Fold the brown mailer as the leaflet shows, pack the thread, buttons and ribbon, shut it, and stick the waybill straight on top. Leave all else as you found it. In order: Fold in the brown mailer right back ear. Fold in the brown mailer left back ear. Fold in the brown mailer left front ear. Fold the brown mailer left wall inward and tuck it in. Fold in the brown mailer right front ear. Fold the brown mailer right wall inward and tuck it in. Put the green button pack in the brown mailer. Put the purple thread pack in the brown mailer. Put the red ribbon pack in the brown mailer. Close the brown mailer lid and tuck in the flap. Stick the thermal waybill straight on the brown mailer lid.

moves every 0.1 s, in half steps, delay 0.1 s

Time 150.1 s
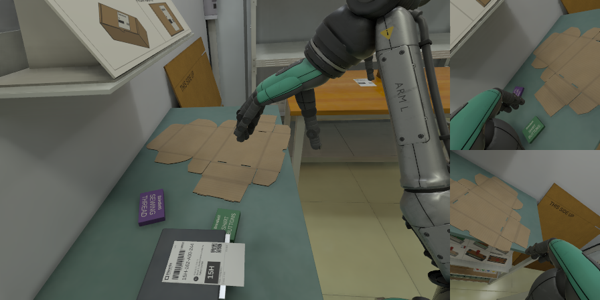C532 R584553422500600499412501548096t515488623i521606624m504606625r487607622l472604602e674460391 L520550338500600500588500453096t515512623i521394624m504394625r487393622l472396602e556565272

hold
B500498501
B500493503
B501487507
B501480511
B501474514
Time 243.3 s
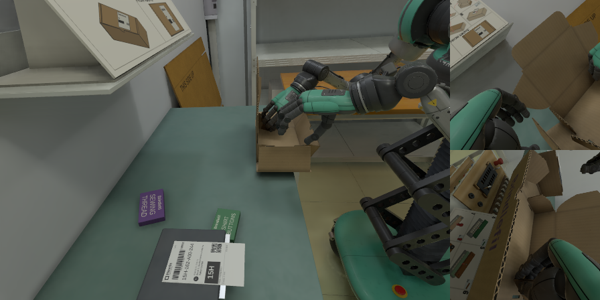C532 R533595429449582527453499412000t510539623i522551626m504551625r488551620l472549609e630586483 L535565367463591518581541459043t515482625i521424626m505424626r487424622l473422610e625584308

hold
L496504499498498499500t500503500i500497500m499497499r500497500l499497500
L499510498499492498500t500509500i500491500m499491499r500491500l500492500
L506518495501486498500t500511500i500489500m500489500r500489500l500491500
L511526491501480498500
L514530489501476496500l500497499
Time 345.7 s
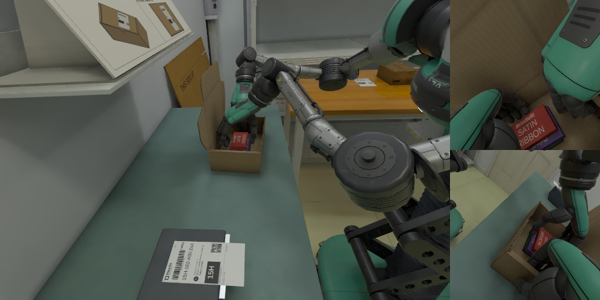C532 R514593429498600497489497401003t516540622i516558624m503558624r487558621l472558609e592565469 L504588404500600500599500485056t515489624i521418625m504417625r488417622l472408608e550557318

Ll500503501
Lm500501500l500503500
Rt500527486i496481491 Ll500501500
Ll500502500
L502492499l500503500
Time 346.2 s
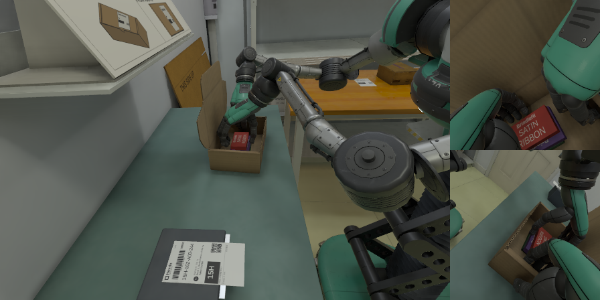C532 R514593429498600497489497401003t519540622i522558624m504558624r487557621l473557609e592565469 L504588404500600500599500485056t515489624i521418625m504418625r488417622l472412609e550557318

Rt498527486i498480491 L504476499
L507456496r500504500l500505500
R500498500 L514436494t501490500i500505500m500503500l500504500e487476496
R501498498i492484493m501495497 L522432481501506502500t500498500i500502500m500502500r500502500l500502500
L532444468503516505500t500494500i500507500m500507500r500505500l500505500
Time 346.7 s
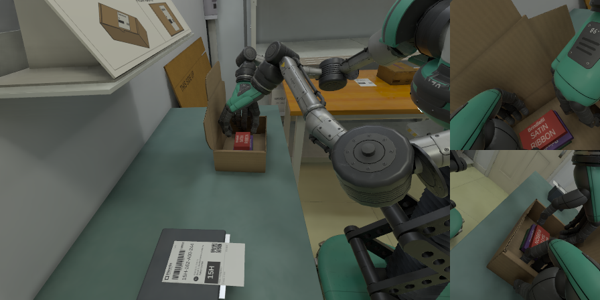C532 R513592429498600497488497401003t519539623i528557624m504557624r487557621l473557609e592566469 L507575402499600501599501484048t515484625i521421625m504420625r488421622l472418609e548553316

R502496492500498500500t498529485l502499500 L540464449502524507500t500496500m500505500l500506500
R504496485500496500500i495482492 L545482438504530507500t500496500i500505500m500505500r499505500
R510498474500494500500t500528486i496481491 L549492433504534509500t500496500i500505500m500505500r499505500l500505500
R514498467500492500500 L552494430504538509500t500496500i500504500m500505500
R516498465500492500500 L552492430505538510500t500494499m500502500r500503500
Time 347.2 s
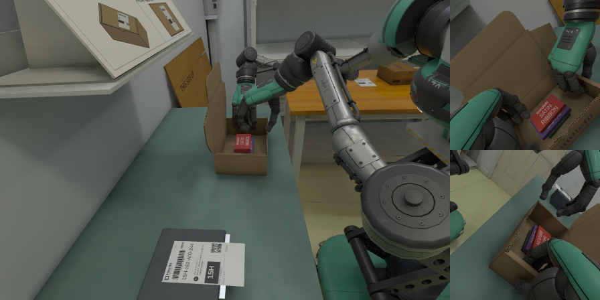C532 R515592424498600497493497400003t517539623i527557624m504558623r487558621l474558609e592566468 L519569386491599505590511457035t515479625i521429625m504429625r487428622l472427609e552557293

R514498465500492500500 L549494431506536508500t501480495i499510498m500505498e542498389
R514498467500492500500 L539496438508536509500t500497500i500504500m500505500r500505500l500505500
R512498474500494500500 L524498447510536509500t499497501i500507500m500510500r500511500l500511500
R507500483500496500500 L509502455512534508500t499502502i500503501m500504501r500506500l500507500
L498502462514534508500t501489497i500505499m500501499r500504500l500504500
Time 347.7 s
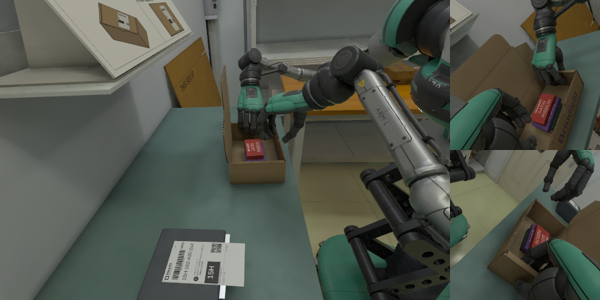C532 R518592417498600497499497400004t517539623i527557624m504558623r487558621l475558609e591568466 L527568370485597517569523431017t515469624i521437625m504438625r487438622l472436609e565555265

L491502466517534507500t500501500i500501500m500502500r500503500l500502500
L489502466519534507500t500499501i500503501m500504501r500504500l500504500
Rt501529485i492481491r501497499l499499499 L489504466519532507500i500502501m500504501
L488504463518532509500t500498501i500503500m500503500
L487502465518532509500t501489497i500507498m500504499
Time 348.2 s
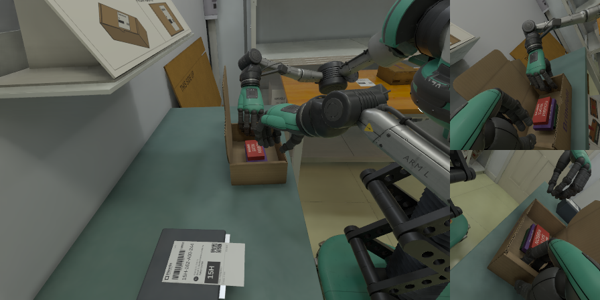C532 R518592416498600497499497400004t517539623i526557624m504558623r488558621l474558609e591568466 L524569362486592536542539418010t515466625i521441626m504441626r487441622l472440609e578548250

L487504465516532509500t502478491i499513495m501507497
L487504467516532509500t500501500i500499500m501500500
L487504467519532507500m500497501
L491508474523530507500
Ri494480490 L494512486529528506500
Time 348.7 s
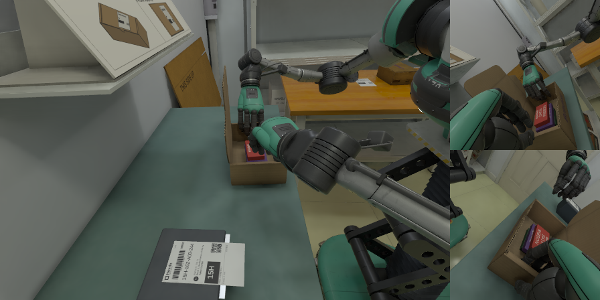C532 R518592416498600497499497400004t517539623i526557624m504558623r488558621l474558609e591568466 L521570354493583555513555418006t515463624i521442625m504442625r487441622l472440609e584550248

L497518497536524506500
L496524505543518504500
Rt505529485i502481491l499500500 L498524508541514502500
L500520506533512501500
L501512504520508502500
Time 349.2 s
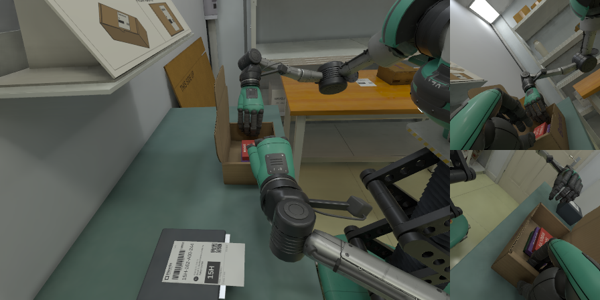C532 R518592416498600497499497400003t514540622i519558624m504558623r488557621l473557608e591568466 L521575355502559581499581441007t515464624i521442625m504442625r487441622l472440609e587568258

hold
hold
hold
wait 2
R502498501
R504498501
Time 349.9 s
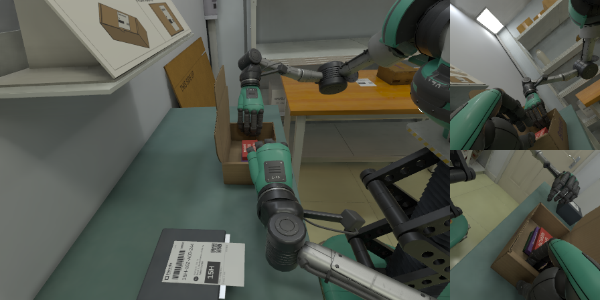C532 R518592417498600497499497400003t514540622i519558624m504558623r488557621l473558608e591568466 L521575356503556583498583444007t515464624i521442625m504442625r487441622l472440609e587569259

hold
hold
Rt506529485i500480491r500498499
hold
L500500500
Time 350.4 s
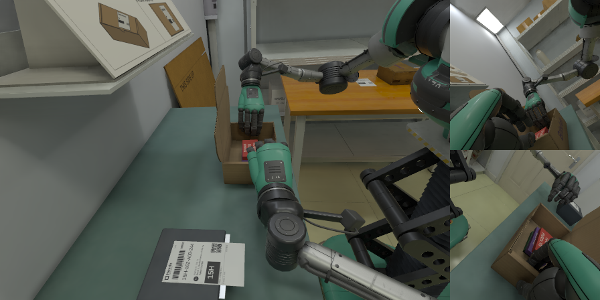C532 R519592417498600497499497400003t514540622i516558624m504558623r488557621l473558608e592568467 L521575356503556583498583444007t515464624i521442625m504442625r487441622l472440609e587569259

R497500495 L497500497 B499498500
R495500490 L496500493 B498496500
R495498490 L495498488 B497494501
R494498486 L492500485 B496492501
R491498481 L490500483 B495489501
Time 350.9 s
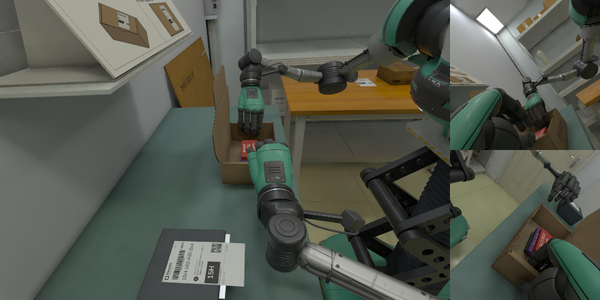C532 R519592416498600497499497400003t514540622i516558624m504558623r488557621l473558608e591568467 L521575355503556583498583444007t515464624i521442625m504442625r487441622l472440609e588569262

R489498480 L489498480e493492496 B495488501
R487498480 L488498478e493490494 B495487501
R486500475500502500500i503479491m500495498r499499500 L486500475e494494498 B494487500
R486500475 L484500475e494496500 B493486501
R486498475 L486498475e492496500 B493486501
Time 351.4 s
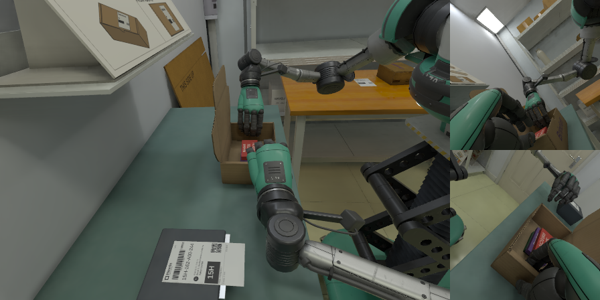C532 R518592416499600497499497400003t519539623i526557625m504558623r487557621l473558608e590568470 L521575355503556583498583444007t515464624i521442625m504442625r487441622l472440609e591567267

R488498476499500502500i494483492 L486498477500502500500e492496500 B494487501
R488500478t500530484i492485493r501497499l502499500 L485500479 B495488501
R488498478 L488502478 B495488501
R489498482i496481492 L489500480 B495489500
R494498486 L494498486 B496491500
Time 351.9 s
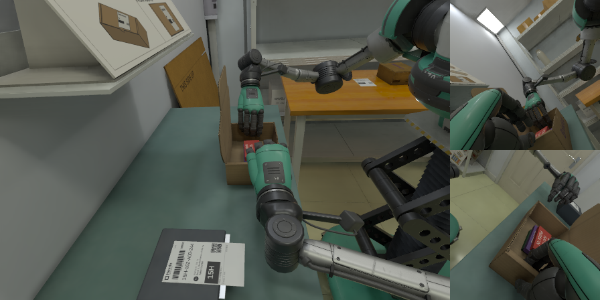C532 R518592417498600497499497400003t517540622i522559625m504558624r487558621l474558609e589569473 L521575356503556583498583444007t515464624i521442625m504442625r487441622l472440609e593567274

R495498488t502528485i498480490l499500500 L495498490 B497494501
R495500490 L495500490 B498496501
hold
hold
L502500501
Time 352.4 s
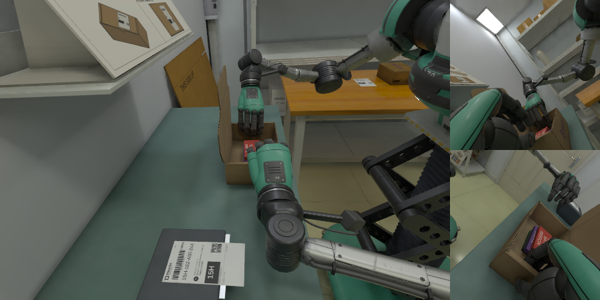C532 R518592416498600497499497400003t517540622i523558624m504558623r487558621l473558609e589569473 L521575355503556583498583444007t515464624i521442625m504442625r487441622l472440609e594566276

L505504506500498500500
L509508511e513514506
L511514518500498500500e515524513
L510518522500496500500
L507518521
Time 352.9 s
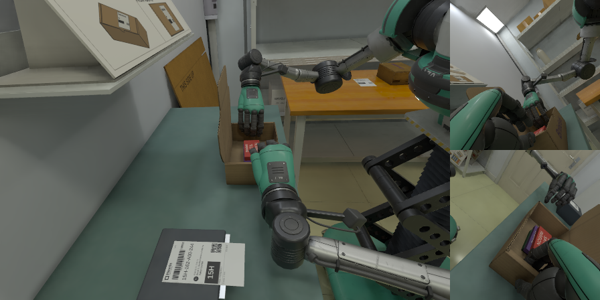C532 R519592416498600497499497400003t517540622i523558624m504558623r487558621l473558609e589569473 L523578359501556583499583444007t515464624i521442625m504442625r487441622l472440609e596570277

L502512513
L500510506
Rt501528485i497480491
hold
L500500500
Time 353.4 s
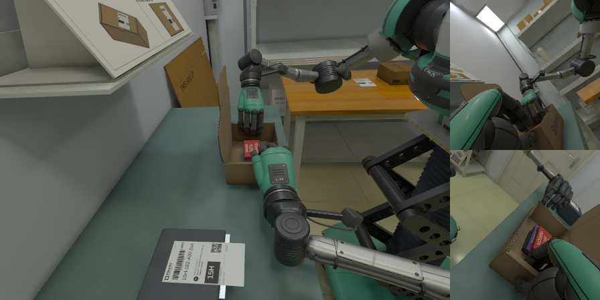C532 R519592416498600497499497400003t516540622i520558624m504558624r487558621l473558609e589569473 L523581361501556583500583444007t515464624i521442625m504442625r487441622l472440609e597571278

hold
hold
L502500501
L502504501
L500510500
L500514500
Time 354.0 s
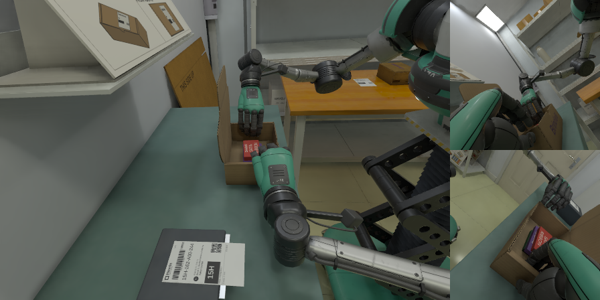C532 R519592416498600497499497400003t516540622i519558624m504558624r487558621l473558609e589569473 L523582361501556583499583444008t515464624i521442625m504442625r487441622l472440609e597572279

L500514500
Li500501500
Lm500503499
Li500503500m500504499
Li500504500r501501499
Li500504499m500505499
L502514501i500505498
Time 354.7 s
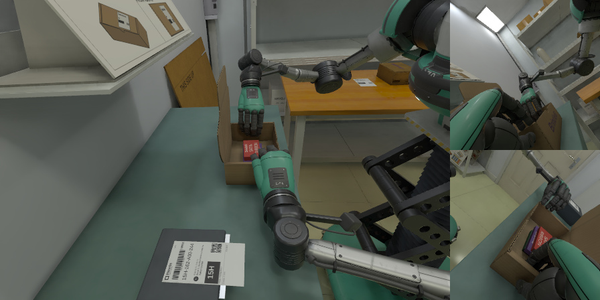C532 R519592416498600497499497400003t516540622i519558624m504558624r487558621l473558609e589569473 L523583361501555583499583445010t515464624i521440626m504439626r488441622l472440609e597572279

L502516501m500506498
Rt502528486r500497499 L501518502
L499520502i499506498m501507497r500501500
Li499507498m501508497
Li499508498m501509497r499502500
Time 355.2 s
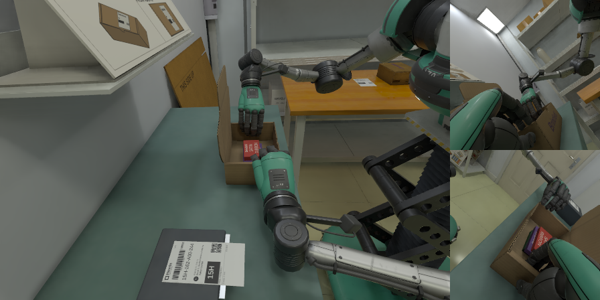C532 R519592416498600497499497400003t515540622i519558624m504558624r487558621l473558609e589569473 L523583361500555584499584445011t516464624i521439626m504438626r487440622l472440609e597573280

Li500509498m500510497
Lr500503499
R498500499t501522490i501484494m501496499r500498499 Li500510497m500511496
Rt500508497i501495498m500499499r500499500 L501520502i499510497m501511496r501503499
R500500500t500499500i499500500m500501500r500501500l500501500 L501522502i499511497m501511496r500503499
Rt500499500i499501500l500502500 Lm501512496r500503499
Rt500499500i499502500m500502500r500502500l500503500 Li499511496m501512495
Rt500499500i500502500m500502500r500503500l500503500 Li499512496m501512495r501504499
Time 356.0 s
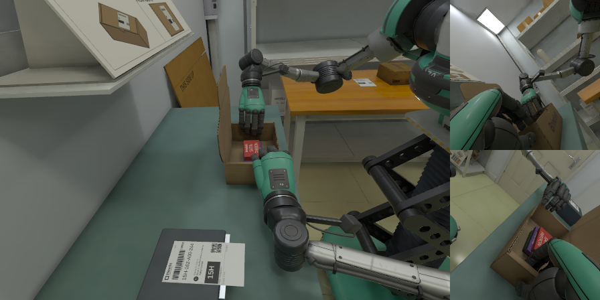C532 R519592416498600497499497400008t515537623i519561625m504560624r486559621l473560609e589569473 L523583361500554584498584446010t516464624i521440626m504440626r487441622l472440609e597573280

R498500499t500493500i500506500m500506500r500508500l500507500 Lm500513495
Rt500484501i501512500m500512501r501510500l500511501
R498498499r501511500l500511501 Li500512496
R498488499i501506500m500506501l499509500 Lm501513495
R498472499t500497500i501500500m500501500r500503500l499504499
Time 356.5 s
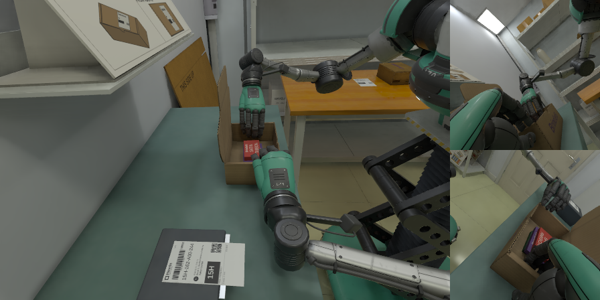C532 R519591416498600497499497400035t515522624i520573625m504572625r487572621l473573610e589568473 L523583361500554584498584446009t515464624i521441626m503441626r488442622l472440609e597573280

R498454499t500494500i501504500m500505500r500506500l500507500 Lm501513494
R499444498500502500500t500497500i500502500m500502500r500503500l500503500 Li499512495m501513494r500502499
R502448492500512500500t500493500i500507500m500507500r500507500l500506500 L500522500
R506458485498524499500t500490500i500510500m500510500r500510500l500507500
R511466478498534499500
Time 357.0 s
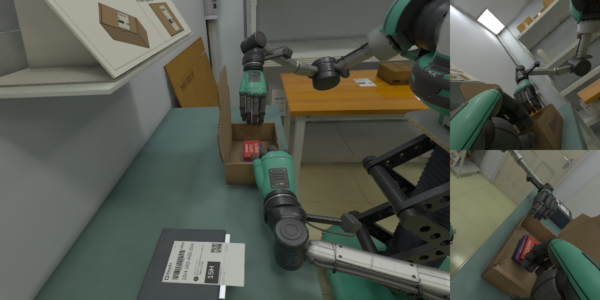C532 R520578415497600497490497401051t515514624i521580625m504580625r487581622l472582609e587566474 L523582361501554584498584446008t515464624i521442625m504442625r488443621l472440609e597573280

R514474473496542499500
R517480471496546499500l500503500 Li499511496r499501500
R517480471498548499500 Lr499500500
R515480471498548499500
R515480471496546499500
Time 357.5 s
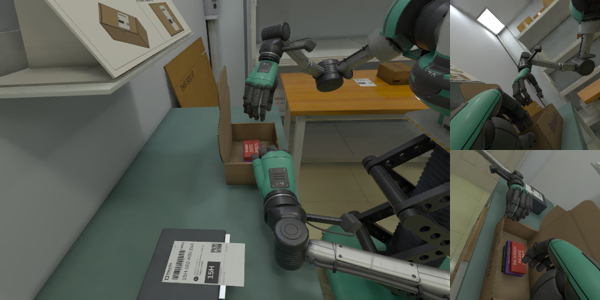C532 R525571408496600496449495414062t515509624i521585625m504585625r487586621l472588609e591569476 L523582361501554584498584446008t516464624i521442625m504442625r487442621l472440609e597573280

R515480471496546499500
R515480471498544499500 Lr501500500
R511484476498536499500 Lm501513494
R507488483498526499500
R502494492 Li499511496r500499500
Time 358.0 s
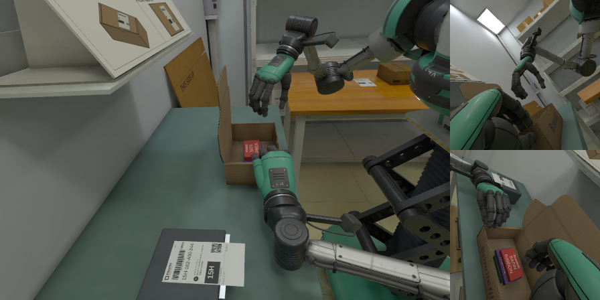C532 R529566401494600495422493438062t515508624i521585625m504585625r487586621l472588609e590570473 L523582361501554584499584446008t516464624i521442625m505442625r488442621l472440609e597573280

R499500498500504500500 Li499511497
hold
hold
hold
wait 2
R496502501
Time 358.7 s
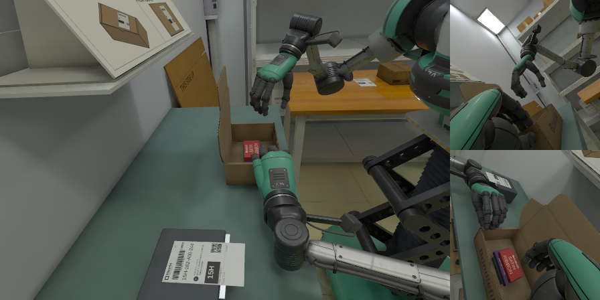C532 R529566401494600496421492439062t515508624i521585625m504585625r487586621l472588609e590570473 L523582361501554584499584446008t516464624i520442626m505442625r488441621l472440609e597573280

Lm500513495
R496502499
Li500511496
hold
Rt505502501i500504500m500501501 Li500511495m500513494
Rt531519499i501516498m500510501r500504500l500501500
Rt551543487i503536490m500528501r499516499l498504498
Rt548564468i505546479m500549490r497538492l493519490
Rt517571455i504536478m501549481r496545484l490527483 Li499510497
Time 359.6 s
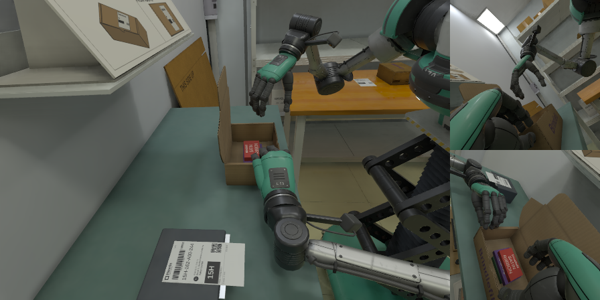C532 R529566401494600496421492439058t558536619i523613620m504606627r487597621l471590609e590570473 L523582361501554584498584446007t515464624i521443625m503443625r488441621l472440609e597573280

Rt489556461i503520483m501536478r497534482l490531476 Lt499500500m501512495
Rt483532477i501510490r498516489l493519483
Rt490512491i501503497m500505496 Li499510497
Rt497497506i501495506m500475517r500492506l499500499
Rt494488515i502480517m500419517r503448518l502477515
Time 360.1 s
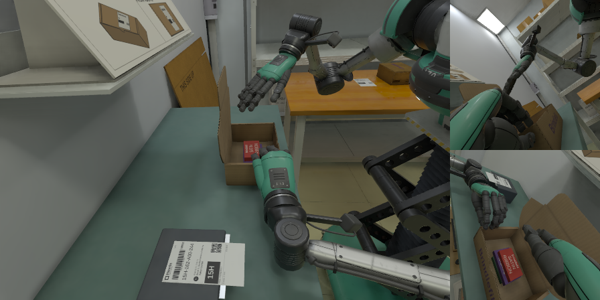C532 R529566401494600495421492439028t558603573i527642598m504650606r483639604l460621587e590570472 L523582361501554584498584446007t515464624i521443625m503442625r488441621l472440609e597573280

Rt485481518i502475519m501395477r506406493l511435511 Li500509496m501511495
Rt477480516m501423440r506414452l517420476
Rt481488506i501490505m501471446r501455439l512446453
Rt489494503i500491504r501492462l508483458 Li499509497
Rt497498500i500494503m500500494
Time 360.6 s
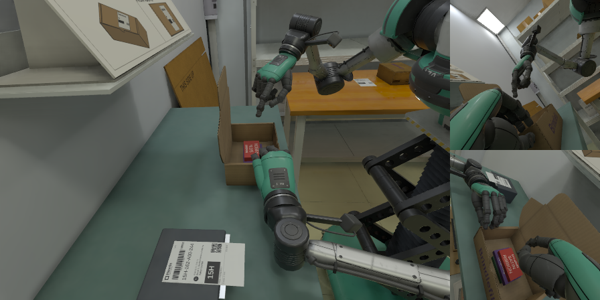C532 R529566401494600495421492439000t534580595i529615619m505540567r489537565l477537565e590570473 L523582361501554584498584446007t515464624i522443625m503442625r488441621l472440609e597573280

Rt500498500m500500498r501501497l501501495
R493498490501504498500
R488490469501514498500t500499499r500500499l500500499 Lm502511496
R485480446501528498500
R481474424501540496500 Li499509498
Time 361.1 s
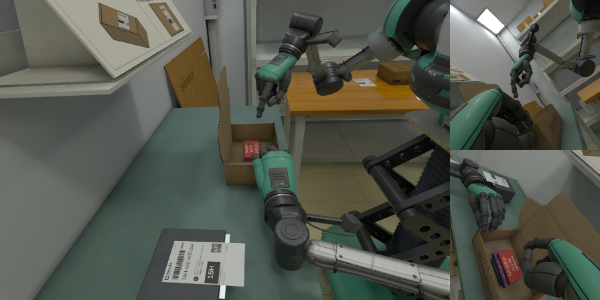C532 R527564397494600496416493446000t533579594i529610622m505540564r490538559l478538555e584569466 L523582361500555584498584445007t515464624i521442625m504442625r488441621l472440609e597573280

R479472413501546496500
R480472411501548498500e437460407 Li499509497
R473468413499548498500e436434419
R462464416499548498500e436408427
R451466419499548496500e445394426
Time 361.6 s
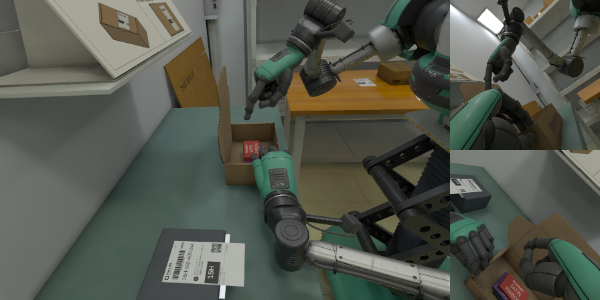C532 R522556374496600499401496486000t533579594i529610622m505540564r490538559l478537555e567554443 L523582360501554584499584446008t515464624i521442626m505442625r488441621l472440609e597573280

R439470422499548496500e459390419
R441484431499546496500e477404421
R453510440499542498500e492428427
R469536456499532498500e500456450
R486556475498518499500e499482481
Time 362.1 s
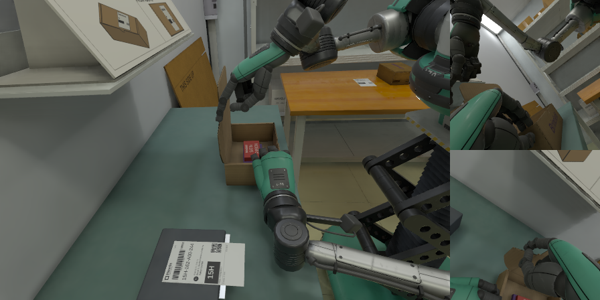C532 R509553355499600501404499528000t533579594i529610622m505540564r490538559l478537555e561531424 L523582360501554584499584446008t515464624i521442626m505442625r488441621l472440609e597572280

R507558490e497496510
R530544496499500504500e496500522
R549530504502496509500e494494534 Lm499511495
R556524514504490514500e494488544
R550522529506484516500i499499500e496494557
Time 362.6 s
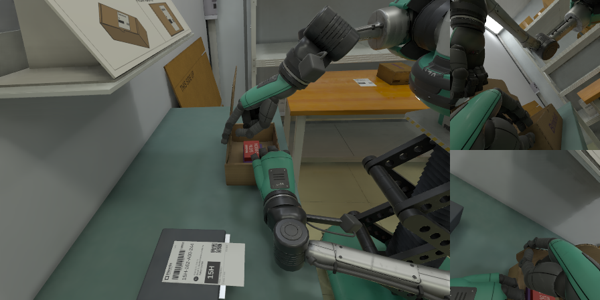C532 R515564354494600501405493531000t533579594i530611621m505540564r490538559l478537555e560529430 L523582360501554584499584446008t515465624i521442626m504442625r488441621l472440609e597573280

R536524540505478518500
R524524547505474518500i497497501
R512524551504470516500 Li500509496
R501524554502468515500i497495502
R493524558501468513500i497495502
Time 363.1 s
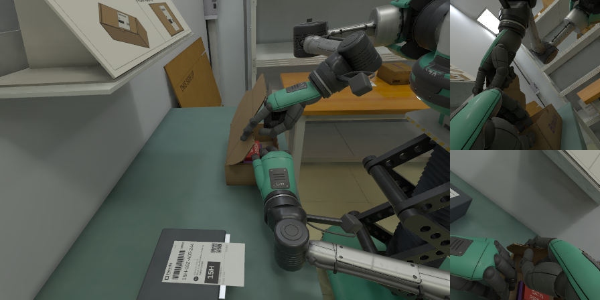C532 R523569365475597501403475507000t533579594i531614619m505540564r490538559l478537555e561531452 L523582361501554584498584446008t515465624i521442625m503442625r488441621l472440609e597572280

R484522562500470508500i496494502
R472522567499476504500i495494503 Lm502513495
R458524567498488499500i494493504m500501499 Li499513496m502516492
R445524559497498495500i493490505 L498518493i499514496m502521490
R443516531i495490505 L496508501i500498501m500500499
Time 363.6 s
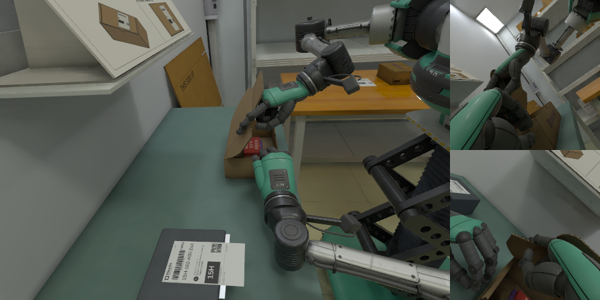C532 R517573379467594496407467484000t533579594i529616618m505540564r490538559l478537555e569532472 L523585361501556583499583444000t515465624i521450622m504451621r488441621l472440609e597573280

R441514516i496490504 L498508499i501492503m500491504
R446516507i497490504m500499501 L498510499m500489505
R455520504i499490504 L498510499i500495501
R470518504i499491504 L500510500
Ri500492503 L500510500
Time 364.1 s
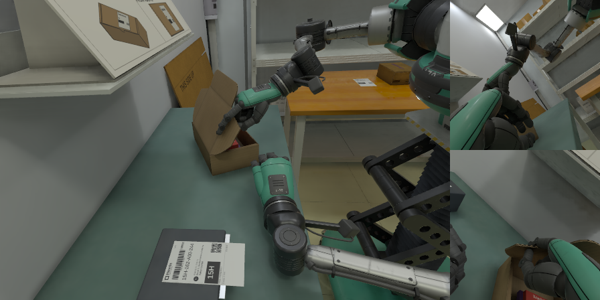C532 R505574382468595495407468484000t533578594i526609622m506540564r490538559l478537555e569533472 L523587361501556583499583444007t514464624i521443625m504443625r488441621l472440609e597573281

R506504495i500493502e497494497 L498510499
R527490487i501494502e495488494
R543470475501502496500i501495502e489486486
R543452467501506498500e483482472
R531440459501512498500i500497501e476476453 L502500501
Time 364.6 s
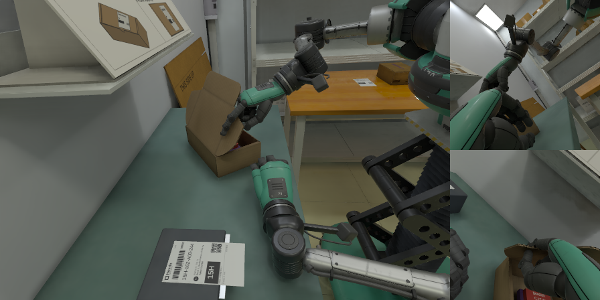C532 R511571379470595495406469486000t532576596i528604624m506540564r490538559l478537555e567530469 L523589361501556583500583444008t514464624i521442625m504442625r488441621l472440609e597574281

R511430453501518498500i500497501e471468433
R498434458501520496500t500503497i500499500
R492448469502516494500i501501500
R493468481501510496500t500503496i501502499
R498484493i501502499
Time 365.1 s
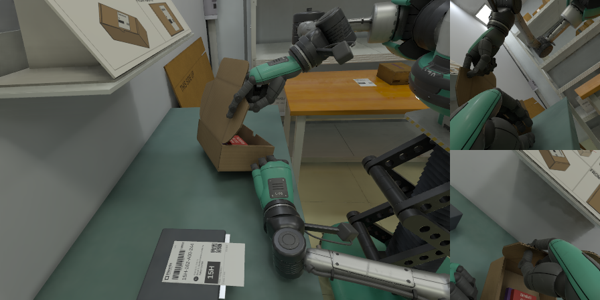C532 R512555369472596500404472500000t533577596i528604624m506540564r490538559l478537555e561523454 L523589361501556583500583444008t514464624i521442625m504442625r488441621l472440609e597574281

R500496500500502500500i500502499
Rt500500499i500506498
Rt500499501
Rt500499502
R502500501t500499502
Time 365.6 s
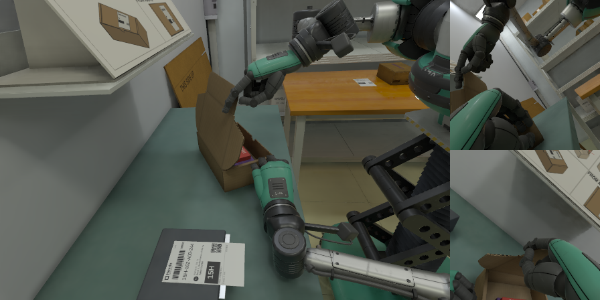C532 R512554369473596501404473501000t533579593i529610622m506540564r490538559l478537555e561523454 L523589361501556583500583444008t514464624i521442625m504442625r488441621l472440609e597574281

hold
hold
hold
R502486501i500499500 L502498499t501504500i500496500m500496500r500496500l500496500
R503472503 L504496495
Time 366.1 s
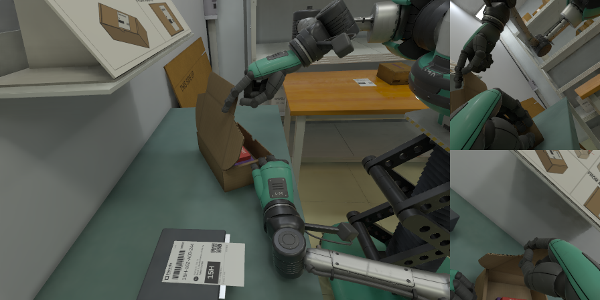C532 R512553369473596501404473501000t533578594i529610621m506540564r490538559l478537555e561523454 L523589361501556583500583444009t515465624i521441625m504441625r488440621l472439609e597574281

R510456507 L504494493i500497501
R515444513e503472511 L507492492
R526448526500496500500i500501500e508474529 L509492492
R536462542501488498500e517488551 L509490492
R537494559502476494500e529508579 L506488493
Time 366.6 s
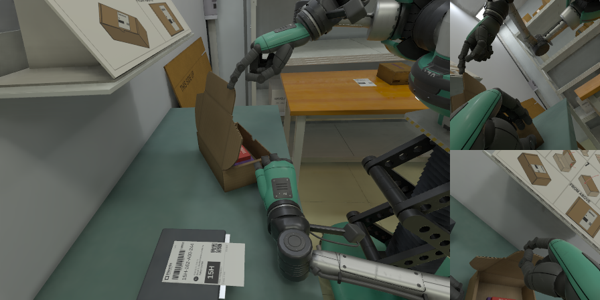C532 R518541374473596500404473497000t533578594i529610621m506540564r490538559l478537555e563518460 L525587358501556583500583444015t515468624i521438626m504438625r488437621l472436609e599573279

R534526568503464490500e545526603 L506484495t500503500i500497499m500497500r500497500l500497500
R533548572505456489500e559536611 L503480497t500508500i500492499m500492500r500492500l500492500
R533552572505452491500e575534609 L501474496i500493500
R535554573505452489500 L503474497
R535554573503452488500 L503474497
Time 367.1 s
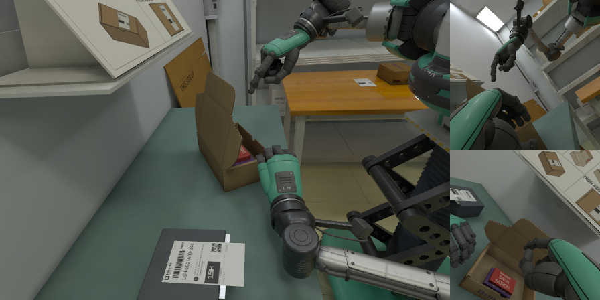C532 R528552393483598495411482459000t533578594i529610621m506540564r490538559l478537555e581525488 L526581357501556583500583444030t515475624i521431625m504431625r488430621l472428609e600571276

R533554572503452488500 L502474499498498499500
R529552571503454488500 L501476502494496500500t500503500i500497500m500497500r500498500l500497500
R525542557503462490500 L495482509482490497500t500504500r500497500l500496500
R517530540502474494500 L492486514468484495500i500497500m500497500
R508516521501486496500 L488490519460480493500e488444463
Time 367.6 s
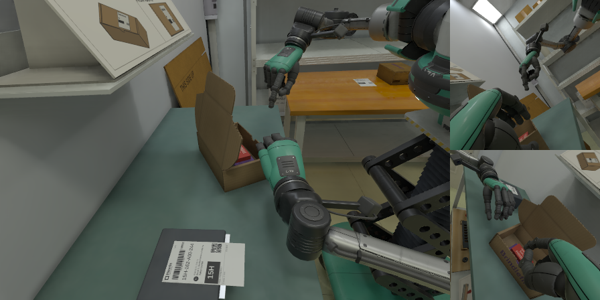C532 R536564410493600493431490429000t533578594i529610621m506540564r490538559l478537555e601529502 L525576359496567574506574433037t515479624i521428625m504427625r488427621l472425609e600565271

L488492521459478492500
L488492521456478494500
L487492523456476494500
L486494525456476494500
L486494525456476494500
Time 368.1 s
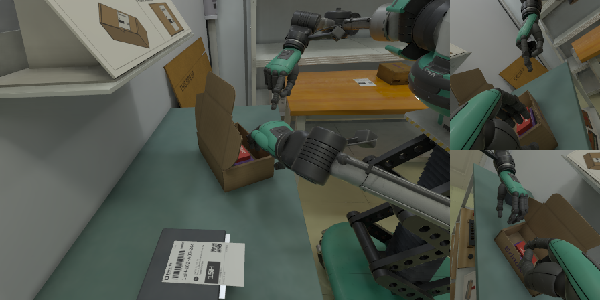C532 R536565410494600493432491427000t533578594i529610621m506540564r490538559l478537555e601529502 L521576364490591540526541413038t515480624i521427625m504427625r488426621l472424609e591551267

L485494525456476494500
L483494522458478494500
L486494519466482494500
L490496514476486497500
L496496507485492500500
